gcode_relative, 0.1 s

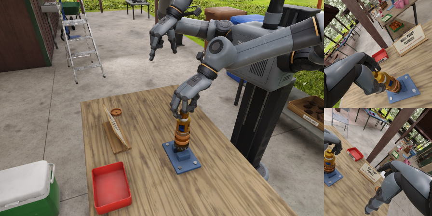R 523 -129 340, 0 0 -100, 100 0 0, 71, tips 17 -13 122, 29 105 124, 6 44 75, -13 40 67. L 581 99 221, 0 0 -100, -100 6 0, 40, tips 16 -18 124, 26 -75 125, 6 -75 124, -13 -41 66. Base. Camera 947 520 625, -45 -68 -58, -84 54 1

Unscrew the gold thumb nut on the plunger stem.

T1 G91 G1 X0.0 Y0.0 Z0.0 A0.0 B0.0 C0.0 S70.7
T2 G91 G1 X0.0 Y-0.2 Z-0.9 A-0.1 B0.0 C-9.0 S40.6
